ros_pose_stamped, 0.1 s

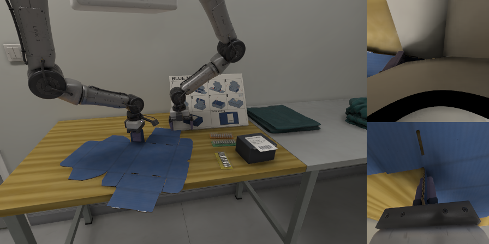R -103 26 26, 0 1 -100, 76 -64 -1, 2. L -99 269 30, -1 14 -99, 59 80 11, 94. Base. Camera 739 -236 480, -78 48 -40, 52 85 -1
right_pose: {position: {x: -0.1029, y: 0.0257, z: 0.0262}, orientation: {x: -0.907, y: -0.422, z: -0.001, w: 0.006}}
right_gripper: {position: 0.0022}
left_pose: {position: {x: -0.0989, y: 0.2685, z: 0.0298}, orientation: {x: -0.311, y: -0.948, z: -0.065, w: 0.029}}
left_gripper: {position: 0.0940}
base: {forward: 0.0000, left: 0.0000, turn_left: 0.000}

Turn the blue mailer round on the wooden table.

right_pose: {position: {x: -0.1007, y: -0.0015, z: 0.0152}, orientation: {x: -0.905, y: -0.423, z: 0.017, w: -0.039}}
right_gripper: {position: 0.0000}
left_pose: {position: {x: -0.0976, y: 0.2919, z: 0.0248}, orientation: {x: -0.315, y: -0.946, z: -0.065, w: 0.033}}
base: {forward: 0.0000, left: -0.0001, turn_left: 0.000}
